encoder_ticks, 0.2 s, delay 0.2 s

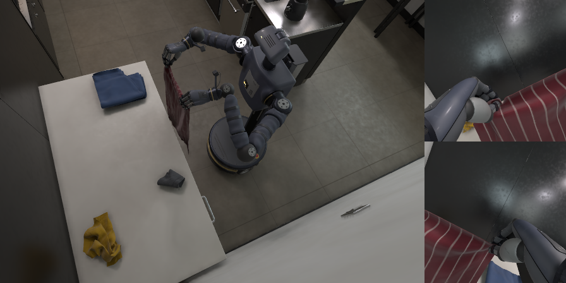R joints 61 53 -27 130 46 -79 54, 541 -204 1193, 56 26 -79, 82 0 58, 0, tips 17 46 124, 22 54 127, 4 48 125, -12 47 122, -28 49 110. L joints 91 33 -65 125 34 -90 82, 540 36 1193, 56 -26 -79, -82 0 -57, 0, tips 17 -53 119, 21 -62 127, 3 -55 123, -12 -52 121, -28 -54 110. Torso joints 659. Base. Camera 795 686 2252, -26 -34 -90, -91 39 11
2746,2656,1744,3523,2575,1152,2663,0,17,46,124,22,54,127,4,48,125,-12,47,122,-28,49,110,3080,2423,1310,3476,2433,1028,2976,0,17,-53,119,21,-62,127,3,-55,123,-12,-52,121,-28,-54,110,659,0,0,2048

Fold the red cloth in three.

2747,2656,1744,3523,2575,1151,2663,0,22,88,97,19,26,112,5,36,118,-12,48,122,-28,49,110,3081,2423,1310,3476,2434,1027,2976,0,21,-79,101,20,-33,114,4,-48,119,-12,-52,121,-28,-55,110,659,0,0,2048
